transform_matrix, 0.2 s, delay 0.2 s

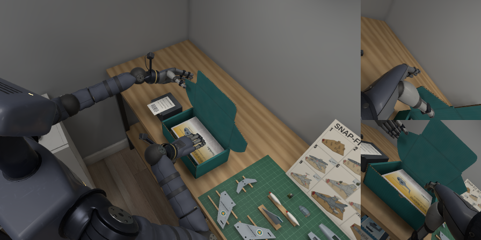R 502 -106 931, 26 -4 -97, 95 -15 26, 96, tips 15 -30 113, 21 122 113, 4 124 114, -13 124 110, -28 118 92. L 765 82 1027, 29 -93 -22, -90 -34 26, 96, tips 15 13 123, 21 -104 125, 4 -106 126, -13 -107 122, -28 -104 102. Base. Camera 26 -460 1837, 51 40 -76, 61 -79 -1
right matrix: 0.153 0.955 0.255 0.502 0.988 -0.147 -0.041 -0.106 -0.001 0.259 -0.966 0.931; gripper: 0.096; thumb: 0.015 -0.030 0.113; index: 0.021 0.122 0.113; middle: 0.004 0.124 0.114; ring: -0.013 0.124 0.110; little: -0.028 0.118 0.092
left matrix: 0.320 -0.902 0.289 0.765 -0.122 -0.342 -0.932 0.082 0.939 0.263 -0.219 1.027; gripper: 0.096; thumb: 0.015 0.013 0.123; index: 0.021 -0.104 0.125; middle: 0.004 -0.106 0.126; ring: -0.013 -0.107 0.122; little: -0.028 -0.104 0.102
base: 0.000 0.000 0.000

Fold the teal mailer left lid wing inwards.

right matrix: 0.153 0.955 0.256 0.503 0.988 -0.148 -0.041 -0.106 -0.001 0.259 -0.966 0.915; thumb: 0.015 -0.018 0.120; index: 0.021 0.111 0.121; middle: 0.004 0.111 0.122; ring: -0.013 0.112 0.118; little: -0.028 0.106 0.102
left matrix: 0.320 -0.902 0.289 0.761 -0.121 -0.341 -0.932 0.071 0.940 0.263 -0.219 1.027; thumb: 0.015 0.012 0.123; index: 0.021 -0.106 0.124; little: -0.029 -0.105 0.102
